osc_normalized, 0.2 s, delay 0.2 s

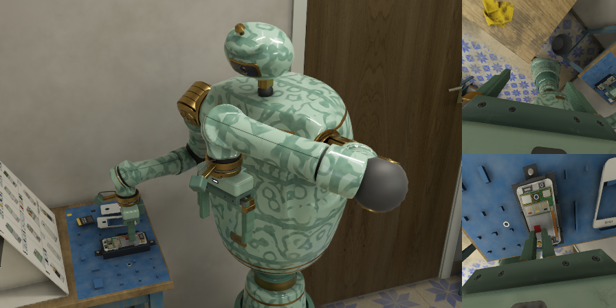R 226 -389 53, -1 0 -100, -45 -89 0, 11. L 368 184 436, 0 0 -100, 0 -100 0, 110. Base. Camera 1017 880 1074, -62 -64 -45, -72 69 -1

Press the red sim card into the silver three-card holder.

[0.024, -0.004, -0.001, -0.006, -0.021, 0.000, 0.84, 0.000, 0.000, 0.000, 0.000, 0.000, 0.000, -1.00, 0.000, 0.000, 0.000]
